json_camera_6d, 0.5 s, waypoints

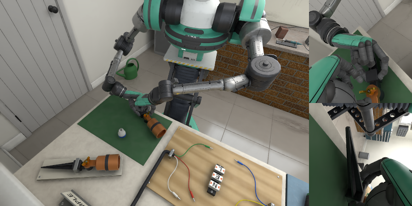R -62 48 833, 42 91 -1, 84 -38 40, 27, tips 15 24 124, 24 66 125, 6 66 125, -10 43 56, -22 42 51. L -38 40 768, -2 71 71, 80 43 -41, 19, tips 16 -24 124, 15 -71 125, 6 -44 72, -9 -40 63, -21 -39 58. Base. Camera 1481, 3 -69 -72
{"right": {"position": [-0.062, 0.048, 0.833], "rotation": [-0.357, 0.175, 0.918, 0.837, -0.377, 0.398], "gripper": 0.027, "thumb": [0.015, 0.024, 0.124], "index": [0.024, 0.066, 0.125], "middle": [0.006, 0.066, 0.125], "ring": [-0.010, 0.043, 0.056], "little": [-0.022, 0.042, 0.051]}, "left": {"position": [-0.038, 0.040, 0.768], "rotation": [0.596, -0.562, 0.573, 0.803, 0.432, -0.411], "gripper": 0.019, "thumb": [0.016, -0.024, 0.124], "index": [0.015, -0.071, 0.125], "middle": [0.006, -0.044, 0.072], "ring": [-0.009, -0.040, 0.063], "little": [-0.021, -0.039, 0.058]}, "base": [0.000, 0.000, 0.000]}

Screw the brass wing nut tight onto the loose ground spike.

{"right": {"position": [-0.062, 0.050, 0.837], "rotation": [-0.356, 0.166, 0.920, 0.837, -0.380, 0.393], "gripper": 0.012, "thumb": [0.025, 0.066, 0.105], "index": [0.021, 0.047, 0.118], "middle": [0.005, 0.045, 0.115], "ring": [-0.010, 0.043, 0.055], "little": [-0.022, 0.042, 0.051]}, "left": {"position": [-0.039, 0.038, 0.767], "rotation": [-0.140, -0.712, 0.688, 0.990, -0.086, 0.111], "gripper": 0.022, "thumb": [0.015, -0.022, 0.124], "index": [0.015, -0.072, 0.125], "middle": [0.006, -0.044, 0.074], "ring": [-0.010, -0.040, 0.066], "little": [-0.021, -0.039, 0.059]}, "base": [0.000, 0.000, 0.000]}
